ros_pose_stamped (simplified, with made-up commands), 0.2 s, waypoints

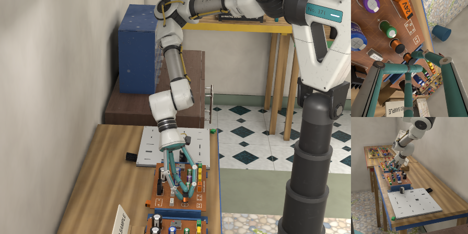R 424 -167 62, 24 64 -73, 26 68 68, 22, tips 0 24 184, 14 3 203, -14 4 203. Base. Camera 1398 826 1033, -61 -65 -45, -74 67 2
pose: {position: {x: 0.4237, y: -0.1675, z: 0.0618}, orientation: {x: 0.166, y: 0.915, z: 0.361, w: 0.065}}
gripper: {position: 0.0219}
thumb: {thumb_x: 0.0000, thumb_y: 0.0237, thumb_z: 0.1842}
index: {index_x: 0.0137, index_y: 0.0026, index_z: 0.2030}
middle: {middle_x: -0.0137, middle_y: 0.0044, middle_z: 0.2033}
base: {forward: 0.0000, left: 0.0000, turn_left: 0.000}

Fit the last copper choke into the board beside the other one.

pose: {position: {x: 0.4239, y: -0.1676, z: 0.0604}, orientation: {x: 0.170, y: 0.918, z: 0.353, w: 0.061}}
gripper: {position: 0.0074}
thumb: {thumb_x: 0.0000, thumb_y: 0.0239, thumb_z: 0.1837}
index: {index_x: -0.0045, index_y: 0.0004, index_z: 0.1977}
middle: {middle_x: 0.0047, middle_y: 0.0006, middle_z: 0.1979}
base: {forward: -0.0001, left: 0.0001, turn_left: 0.000}
